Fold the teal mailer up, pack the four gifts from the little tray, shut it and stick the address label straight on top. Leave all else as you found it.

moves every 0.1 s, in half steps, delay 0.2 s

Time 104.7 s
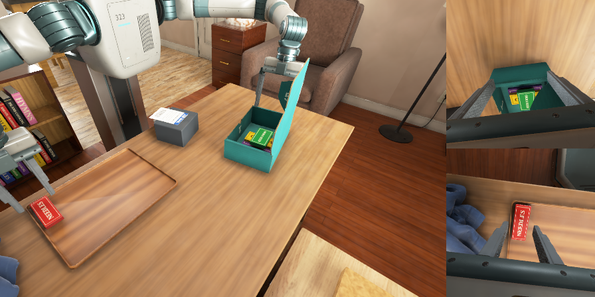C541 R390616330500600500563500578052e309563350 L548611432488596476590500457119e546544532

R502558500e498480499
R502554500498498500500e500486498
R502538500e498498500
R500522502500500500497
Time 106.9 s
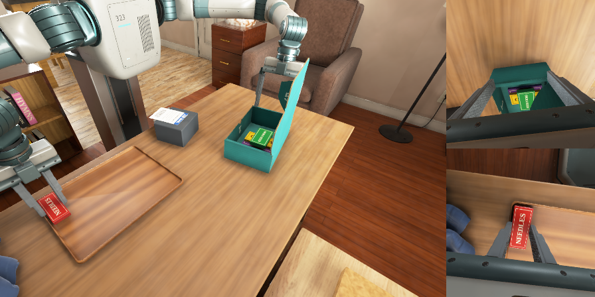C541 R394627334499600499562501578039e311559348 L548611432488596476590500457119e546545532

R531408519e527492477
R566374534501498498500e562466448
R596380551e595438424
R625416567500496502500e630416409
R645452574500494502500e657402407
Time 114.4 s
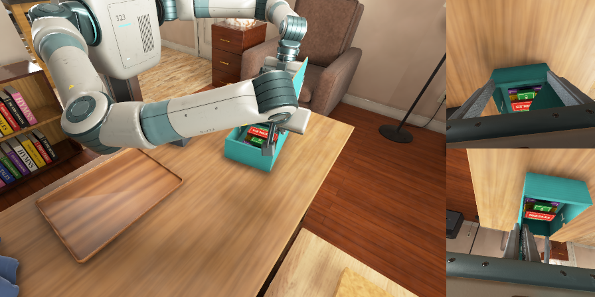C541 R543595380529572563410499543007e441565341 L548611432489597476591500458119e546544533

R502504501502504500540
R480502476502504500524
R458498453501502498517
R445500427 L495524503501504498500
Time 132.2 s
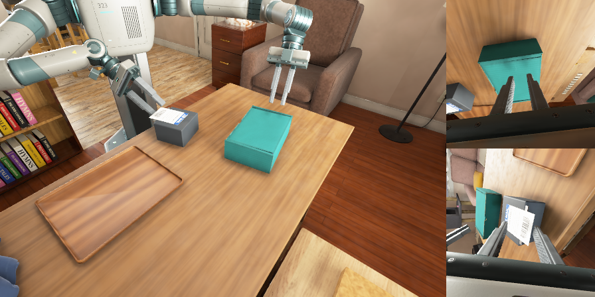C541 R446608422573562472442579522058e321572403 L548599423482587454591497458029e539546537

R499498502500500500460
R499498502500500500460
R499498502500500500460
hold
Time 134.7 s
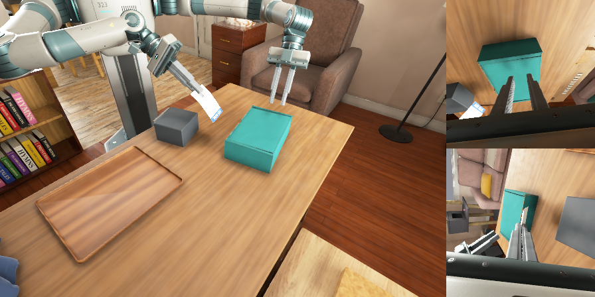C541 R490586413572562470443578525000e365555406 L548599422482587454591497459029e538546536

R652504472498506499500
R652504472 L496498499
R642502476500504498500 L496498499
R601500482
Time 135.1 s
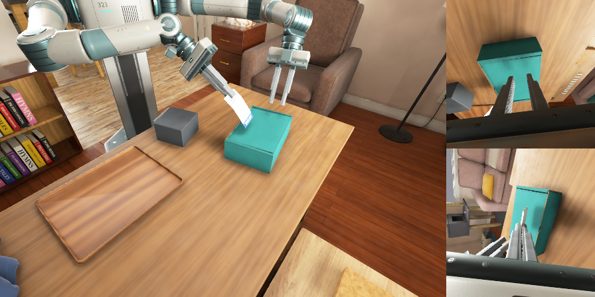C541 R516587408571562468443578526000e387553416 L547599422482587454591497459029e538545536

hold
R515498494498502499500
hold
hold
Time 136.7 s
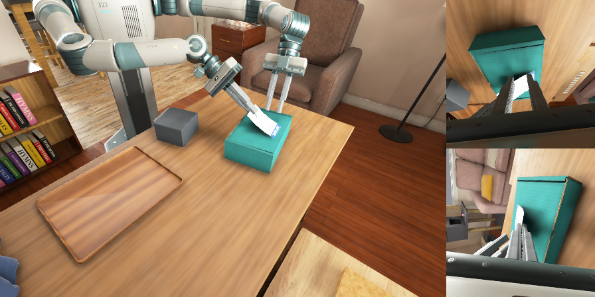C541 R527601408571562466444579526000e394562422 L542603411481587454591498458029e534548524

R495512503 L482532467
R497504503500500500516 L488524484
L495514495
R495494505 L496512499
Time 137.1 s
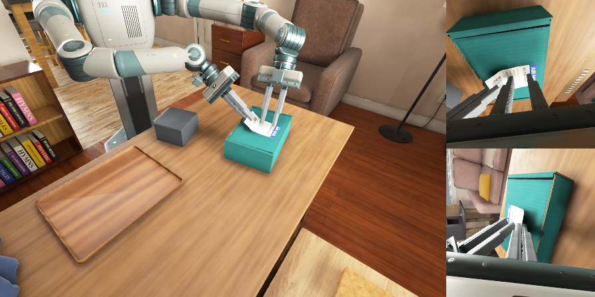C541 R526607408571562466444578526005e393565422 L538609403481587454591498458029e531551517

R474492512e483500488
R451490518500500500504e463498474 L496504501
R424484518e443496460 L492494502
R412476511502500501517e427492454 L485482506
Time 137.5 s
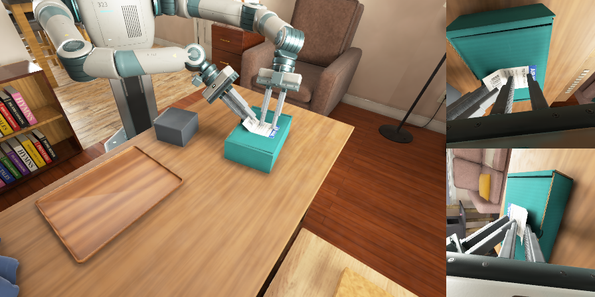C541 R523606410571562466444579526020e391565420 L538609402481586453591498458029e531551517

R413468480511498512500 L466478514
R424460448522498524518 L450480524e514486525
R433456426528496532500 L451496526
R439454418534496537517 L463512519
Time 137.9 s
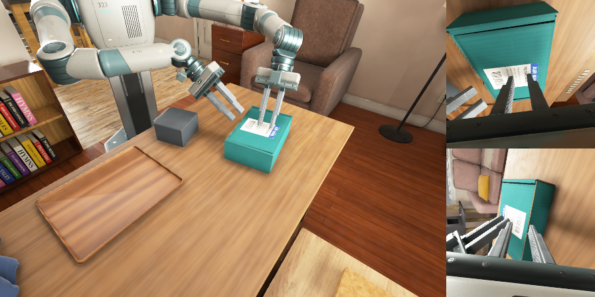C541 R510602407568567469440574530055e380560413 L534607404481587454591497459029e532550520

R438454414536496537500 L478522511
R439452418536496537518 L489522505
R443456425533496533500
R447458434528494530500
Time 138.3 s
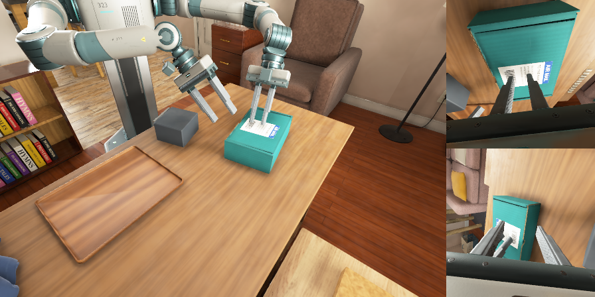C541 R500595393552584485426553541090e380548411 L530609406482586453591497459029e534550523

R456468447523496525500
R471478466514498517500
hold
hold
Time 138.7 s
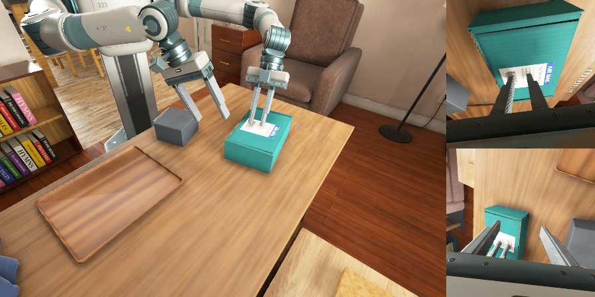C541 R493589384540592499418536545090e388541416 L530609406482586453591497459029e534550523

R496498499500500500500
hold
hold
L503466528502500500512
L508426560502500500537
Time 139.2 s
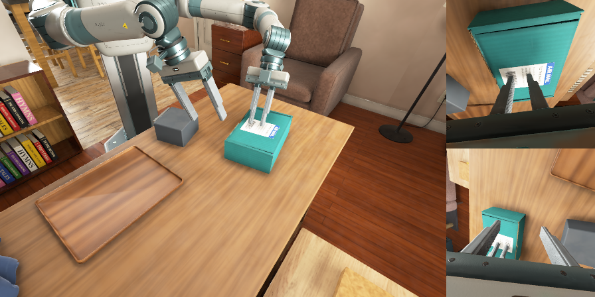C541 R492589383538593501417533545090e390540417 L530609406481586453591497459029e534550523

L517396597
Re510502506 L519394623500500500524e534454607
L520406637e531462620
L519418633e524470616
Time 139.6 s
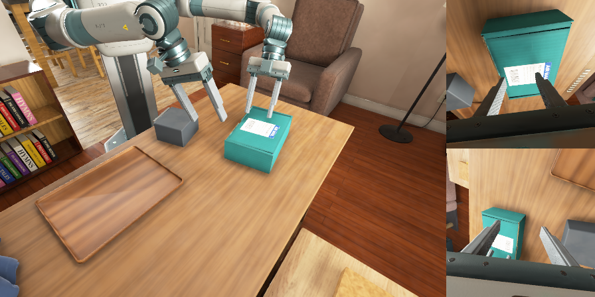C541 R492589382538593501417533545090e389540417 L532599416482586453591497459080e538545536

L513442598e514480583
hold
hold
hold
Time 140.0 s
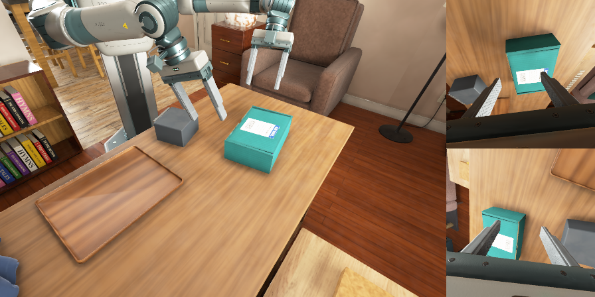C541 R492589383538593500417534545090e389540417 L535586436482586453591497459090e542540552

hold
hold
L497496503
hold
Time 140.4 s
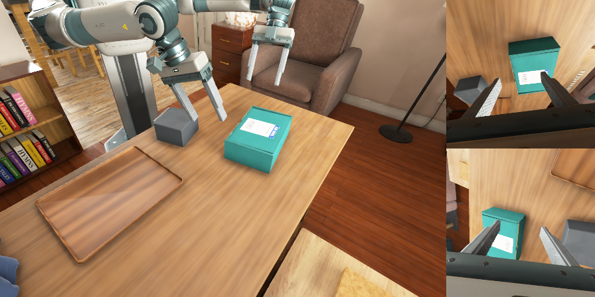C541 R492589383538593500417534545090e389540417 L535586437482587454591497459090e542540552

hold
hold
hold
hold
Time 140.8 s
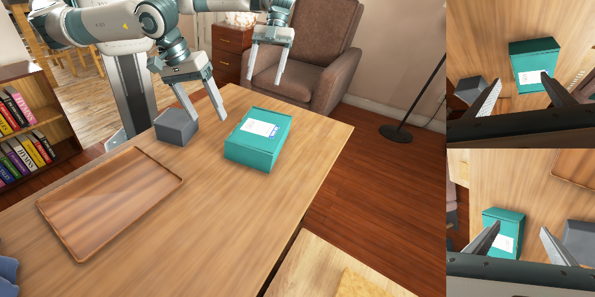C541 R492589383538593500417534545090e389540417 L535586437482587454591497459090e542540552

hold
hold
hold
hold
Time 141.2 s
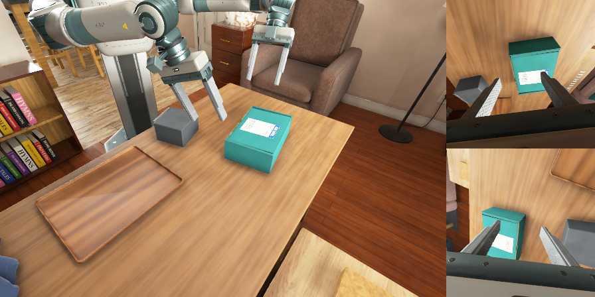C541 R492589383538593500417534545090e389540417 L535586437482587454591497459090e542540552

done
